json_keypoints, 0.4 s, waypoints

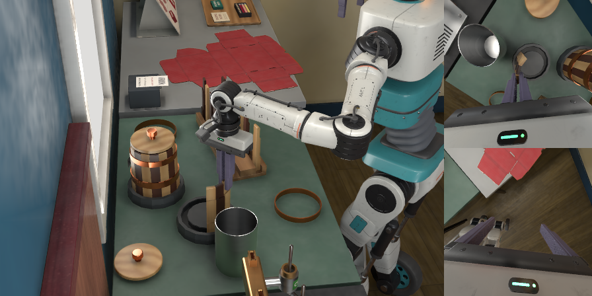R 381 -318 321, 0 0 -100, 0 -100 0, 128. L 230 597 167, 0 0 -100, 99 11 0, 7. Base. Camera -516 1555 1130, 51 -64 -57, -78 -62 0
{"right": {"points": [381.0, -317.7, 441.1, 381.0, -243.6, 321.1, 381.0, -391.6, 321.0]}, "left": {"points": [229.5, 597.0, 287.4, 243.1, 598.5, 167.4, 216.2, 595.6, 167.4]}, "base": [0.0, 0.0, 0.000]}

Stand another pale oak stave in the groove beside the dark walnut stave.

{"right": {"points": [380.7, -317.8, 441.0, 380.7, -243.7, 321.0, 380.7, -391.7, 320.9]}, "left": {"points": [229.5, 597.0, 281.5, 239.9, 598.0, 161.6, 220.0, 596.1, 161.5]}, "base": [0.2, -0.1, 0.000]}
